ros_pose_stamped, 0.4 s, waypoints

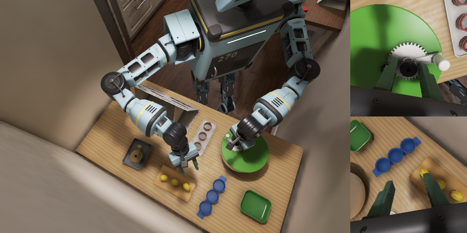R 499 -399 203, 56 8 -83, 13 -99 0, 50. L 451 -143 155, 0 0 -100, -99 -12 0, 36. Base. Camera 617 -449 1047, -41 8 -91, 34 94 -7
right_pose: {position: {x: 0.4988, y: -0.3990, z: 0.2025}, orientation: {x: -0.954, y: -0.061, z: -0.293, w: 0.020}}
right_gripper: {position: 0.0502}
left_pose: {position: {x: 0.4507, y: -0.1431, z: 0.1548}, orientation: {x: 0.747, y: -0.665, z: 0.000, w: 0.003}}
left_gripper: {position: 0.0365}
base: {forward: 0.0000, left: 0.0000, turn_left: 0.000}

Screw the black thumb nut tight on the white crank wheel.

right_pose: {position: {x: 0.4992, y: -0.3988, z: 0.2039}, orientation: {x: -0.954, y: -0.061, z: -0.294, w: 0.021}}
left_pose: {position: {x: 0.4515, y: -0.1428, z: 0.1563}, orientation: {x: 0.962, y: -0.272, z: -0.002, w: 0.002}}
base: {forward: -0.0001, left: 0.0001, turn_left: 0.000}
